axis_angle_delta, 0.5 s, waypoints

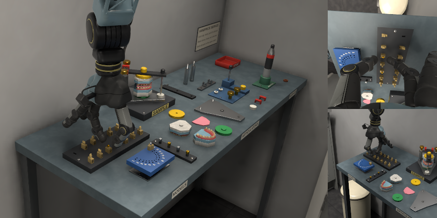R 585 389 59, -4 -2 -100, 96 29 -4, 23, tips 0 -24 176, 30 122 160, 0 22 178, -30 122 159. Camera -159 841 589, 68 -57 -45, -60 -79 9

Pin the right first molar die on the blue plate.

position: 0.1 0.2 -2.2; rotation: 0.26 -0.72 -0.65 0.8; gripper: 2.3; thumb: 0.0 0.0 0.0; index: 0.0 0.3 -0.3; middle: 0.0 0.0 0.0; ring: 0.0 0.3 -0.3
